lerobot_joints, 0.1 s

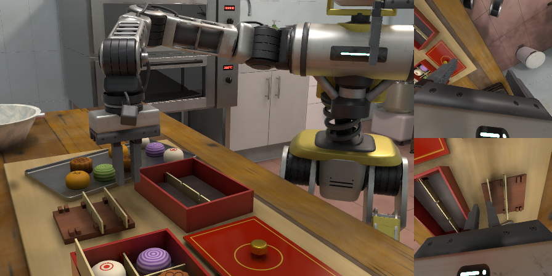R joints 112 58 -119 83 -77 82 -25, 486 -383 97, -1 0 -100, 72 -70 0, 18. L joints 125 23 -92 89 122 -102 69, 398 68 312, 0 0 -100, 0 100 0, 110. Torso joints 335. Base. Camera 1115 -53 386, -92 -27 -30, -28 96 1
{"right_j1.pos": 111.5, "right_j2.pos": 58.3, "right_j3.pos": -118.5, "right_j4.pos": 82.7, "right_j5.pos": -77.4, "right_j6.pos": 82.0, "right_j7.pos": -25.1, "right_grip.pos": 16, "left_j1.pos": 125.2, "left_j2.pos": 23.5, "left_j3.pos": -92.0, "left_j4.pos": 89.1, "left_j5.pos": 122.4, "left_j6.pos": -102.0, "left_j7.pos": 68.6, "left_grip.pos": 100, "t1.pos": 335.3, "forward.pos": 0.0, "left.pos": 0.0, "turn_left.pos": 0.0}

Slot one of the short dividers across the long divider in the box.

{"right_j1.pos": 108.5, "right_j2.pos": 56.6, "right_j3.pos": -118.4, "right_j4.pos": 77.5, "right_j5.pos": -77.4, "right_j6.pos": 79.8, "right_j7.pos": -27.9, "right_grip.pos": 16, "left_j1.pos": 125.2, "left_j2.pos": 23.5, "left_j3.pos": -92.0, "left_j4.pos": 89.1, "left_j5.pos": 122.5, "left_j6.pos": -102.0, "left_j7.pos": 68.6, "left_grip.pos": 100, "t1.pos": 335.3, "forward.pos": -0.1, "left.pos": 0.0, "turn_left.pos": 0.0}
